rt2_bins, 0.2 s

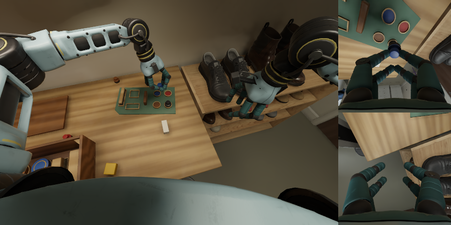R 362 -191 997, 0 19 -98, 100 0 0, 38, tips 18 -27 131, 19 27 131, -19 27 131, -19 -27 131. L 493 68 925, -14 -33 -94, 60 -78 18, 14, tips 19 15 130, 19 -16 131, -19 -7 128, -19 6 128. Base. Camera 120 5 1354, 50 4 -87, 8 -100 0

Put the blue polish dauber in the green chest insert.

0 125 120 127 111 128 128 169 128 128 128 128 128 128 128 128 128 128 128 128 141 136 110 151 127 124 255 128 128 128 128 128 128 128 128 128 128 128 128 128 128 128
